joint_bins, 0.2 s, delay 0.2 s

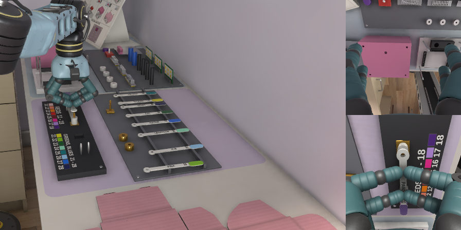R joints 58 58 -78 125 67 -87 -113, 368 -186 818, 0 0 -100, -100 2 0, 0, tips 19 -8 108, 19 8 108, -19 7 107, -19 -6 107. L joints 106 51 -94 94 -79 97 -47, 498 247 1023, 0 0 -100, 0 -100 0, 112, tips 19 66 131, 19 -66 131, -19 -66 131, -19 66 131. Torso joints 663. Base. Camera 244 -1046 1216, 38 82 -43, 92 -38 8

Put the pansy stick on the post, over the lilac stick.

126 132 129 129 129 135 123 0 128 128 128 128 128 128 128 128 128 128 128 128 128 128 128 128 128 128 128 255 128 128 128 128 128 128 128 128 128 128 128 128 128 128 128 128
